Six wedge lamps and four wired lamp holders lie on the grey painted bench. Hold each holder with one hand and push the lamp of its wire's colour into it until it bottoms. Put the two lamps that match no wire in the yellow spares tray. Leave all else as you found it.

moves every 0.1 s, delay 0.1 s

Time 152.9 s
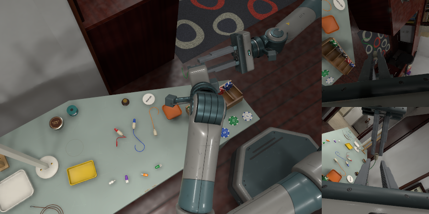C569 R532692361407503464473429565030e664692436 L529689356502567574473429565013e527678229

hold
hold
R498498498500500500496
R495498496
R490498495
R488499494
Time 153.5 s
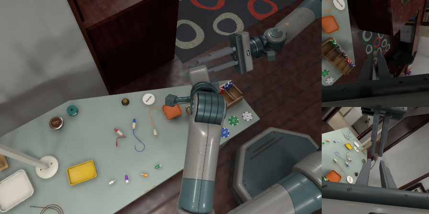C569 R531692361407503464473429565026e663692435 L529689357501567574473429565013e527678229

R489499495
R492499496
hold
hold
hold
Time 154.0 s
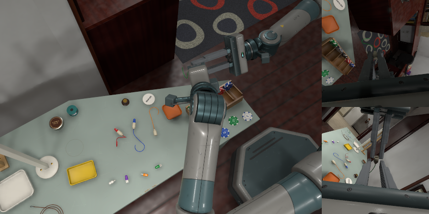C569 R527692359407503464473429565026e659692433 L529689357501567574473429565013e527678229

R501499500500500500474
hold
hold
hold
hold
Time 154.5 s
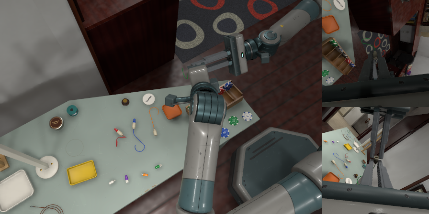C569 R527692359407503464473429565013e659691433 L529689357501567574473429565013e527678229

hold
hold
hold
hold
hold
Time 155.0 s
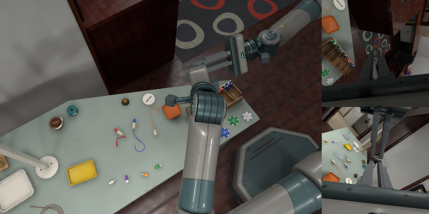C569 R527692359407503464473429565013e659691433 L529689357501567574473429565013e527678229

hold
R506499501504498502500 L501498500500500500510
R512498502508495503500 L501498499500500500509
R524498504515491506500 L501496497
R533498505521488509500 L501493493
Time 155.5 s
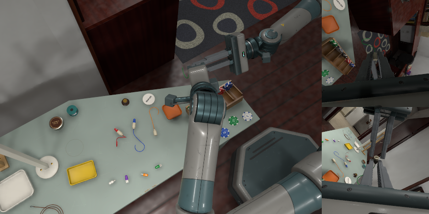C569 R529692360408503462473425560013e660691434 L529689356502567574473429565022e527678229

R540500506526485510500 L500491486499499501500
R542502507528484511500 L498492479497498502500
R543505506529483511500 L493500471493497504500
R543509506530483512500 L488511464488495505508
R541516505530483512500e528496513 L483522460484494507500e504508495
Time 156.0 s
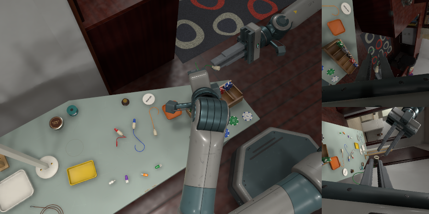C569 R545693363417507445478405522013e672682442 L527687349498570571473431567022e528682228

R538522503530483512500e523508509 L480529457481493509500e504506494
R530530501530483511500e515520504 L478533456480492510500
R522534500528484510500e508527500 L478535456479491510500
R514531499523488508500e501525497 L478536457479491510500
R508523499516491506500e500520497 L479537457479491510500
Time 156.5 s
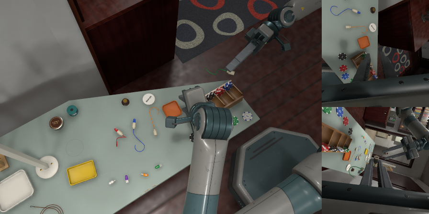C569 R558704364430520431495403477013e682685446 L518700331482585549472448581030e530687226

R505512499509495503500e498513497 L480537457479492510500
R503505499 L480538457479492510500
L481538458479492510500
L481539459479491510500
L482539460479491510500
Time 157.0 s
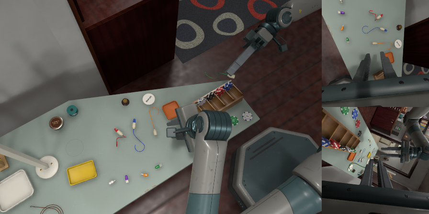C569 R559709364433525430500406466013e682690445 L510717313466592519468469590030e532690224

L482539460479491510500
L483538461479492510500
L483538462480492510500
L485536466482493509500e497487501
L487534470485494508500
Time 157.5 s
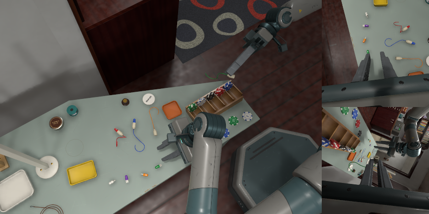C569 R559709364433525430500406466013e682690445 L502734297453587487459491591030e533690222

L490527479490496505500
L494519487494498503500
L497510494
hold
hold
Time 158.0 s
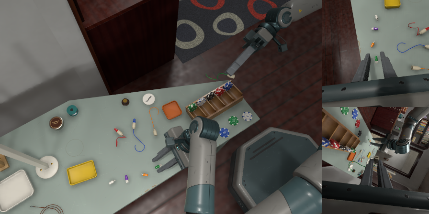C569 R559709364433525430500406466013e682690445 L498744290449582474456500590030e533687222

hold
L500503499500499500494
L499508498500498500500
L497513498
L496516498500498500500
L497514498
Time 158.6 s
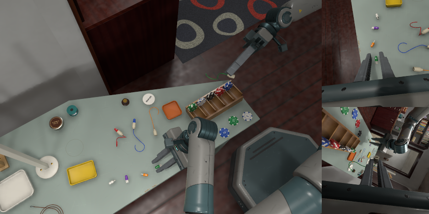C569 R559709364433525430500406466013e682690445 L497746289449582473454500589024e532687222

L498510498
hold
L501502499
hold
L501499499500500500476
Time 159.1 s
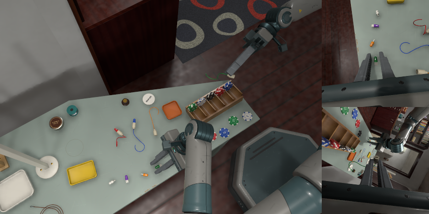C569 R559709364433525430500406466013e682690445 L496751289450582473453500588024e532687223

hold
hold
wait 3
L502495501
L505490502500499500500
L511483505501495496500
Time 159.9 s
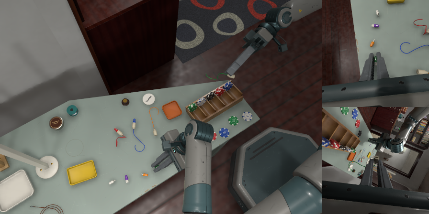C569 R559709364433525430500406466013e682690445 L496751289450582473453500588009e532687222

L518477509502491492500
L526473514503484486500
L533470518503479482500
L538469521503476479500
L541469523504475477500
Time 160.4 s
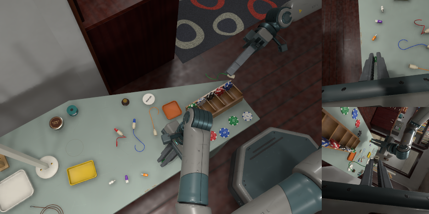C569 R559709364433525430500406466013e682690445 L503742293465588469441505580009e527678229

L543471525504474476500e489459526
L543472527505474476500e492468523
L544473529504474476500e493474522
L543473531504474476500
L543473532504473476500
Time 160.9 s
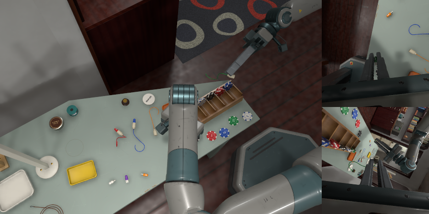C569 R559709364433525430500406466013e682690445 L520731304507595469420524555009e522661240

L543473534505473476500
L543474535505473476500
L543475536505473476500
L542476536504473476500
L542476537504473476500
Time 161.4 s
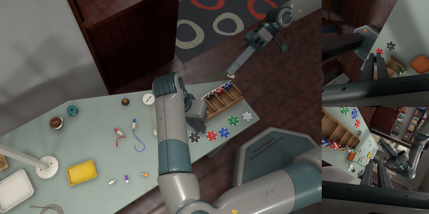C569 R559709364433525430500406466013e682690445 L538720318548587486417550525009e521656244

L541476538505473476500
L539476538505474477500
L535479534505477479500e503502492
L531482531504479481500e504493493
L528483529504480482500e505487493
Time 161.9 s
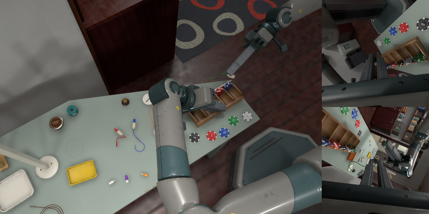C569 R559709364433525430500406466013e682690445 L554711334573566513433574501009e521659242

L530483531504478481500e505489494
L532481535504476479500e505491492
L533480538504475478500e504497491
L533480539504474478500e503506492
L529483536504475479500e502510493
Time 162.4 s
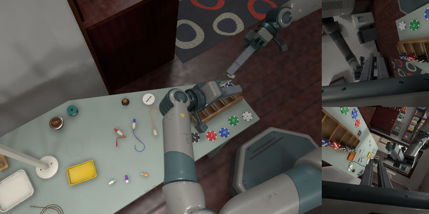C569 R559709364433525430500406466013e682690445 L567703348581543541458590488009e524654238

L525486531503478481500e501511494
L516492522502484486500e500508496
L509498513501489491500e500506499
Le500504499
hold
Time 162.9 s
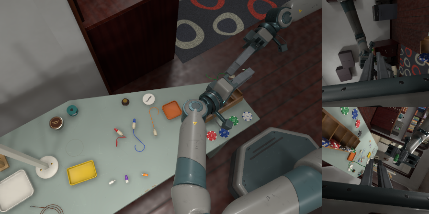C569 R559709364433525430500406466013e682690445 L575698360574521564486598484009e524657236

hold
hold
hold
L500508498498500501500e498490507
L499517496494500502500e498479512
L497527495491500503500e497469520
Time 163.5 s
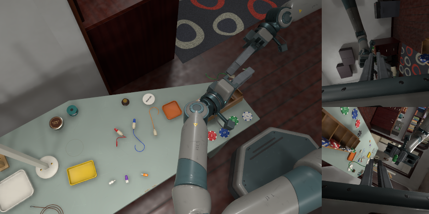C569 R559709364433525430500406466013e682690446 L576699361572520566488598483009e524657236

L496530494489500503500e497468524
L495523496491500502500e498471522
L495513497e499479517
L495505499e499485513
L494500500499500501500e499490510
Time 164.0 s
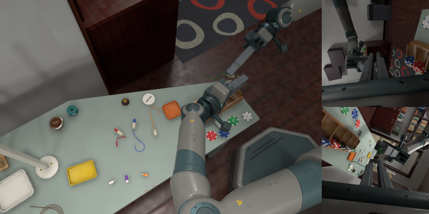C569 R559709364433525430500406466013e682690445 L573709359572530563485595472009e523645244

L494499501e499491509
L495499501501500501500e499494508
L496499501506501499500e497506503
L497499501511501498500e495524495
L497499501515501497500
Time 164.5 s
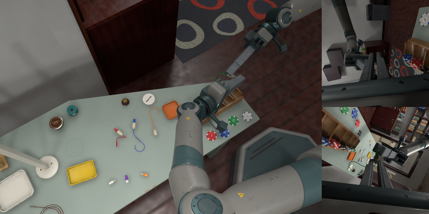C569 R559709364433525430500406466013e682690445 L571710360572530562484595473009e523642247

L497499501517500497500
L497498500516500496500
L496498501514500497500
R504499498500499500500 L494498501507499499500
L492498502499498501500
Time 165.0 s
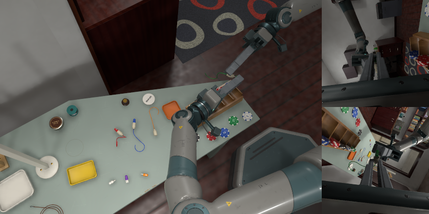C569 R558709364433525431500406466013e682689445 L570710360575512565489599495009e521658243

L492498502496498502500
hold
hold
hold
L496498501
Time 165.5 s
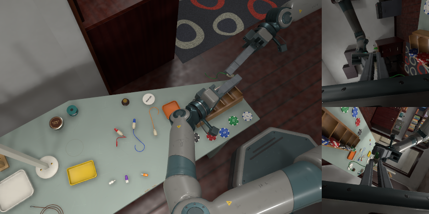C569 R558708364432525431501406466013e682689445 L568709361575513565488599493008e521657243

L495498501
L493498503500496499500
L491498504500494498500
L490498502499498498500
L491498501499503500500
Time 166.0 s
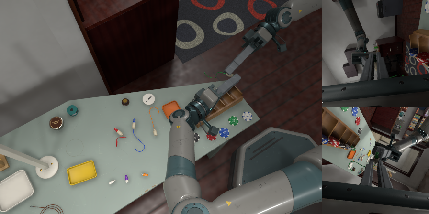C569 R557708364432524431501406466013e681689445 L568709361574512566490599493009e521657243

L492499501500502505500
L494500503502498508500
L494499502502495505500
L495498501501495500500
L499499500500496497500e501511493
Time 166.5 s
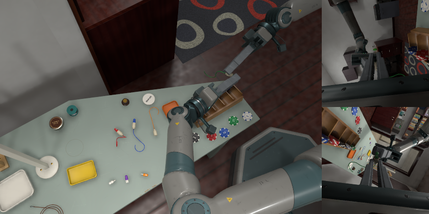C569 R557708364431524431501406466013e681689445 L567709361575515564485599494009e521655245

L504500499499497497500
L506500498
L507499497500498499500
hold
L504499498
